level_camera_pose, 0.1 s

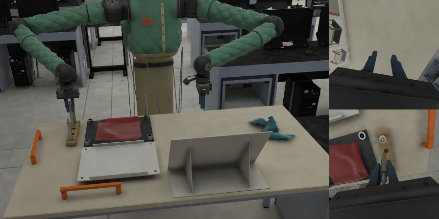R -516 855 1680, 0 100 0, -99 0 -12, 17. L 167 802 1605, 0 100 0, -6 0 100, 38. Base. Camera 1029, -1 46 89, 100 2 0
R371714670500600500401500488017 L542700651500600500494500600038 B500500500

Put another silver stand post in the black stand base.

R382712671500600500401500488000
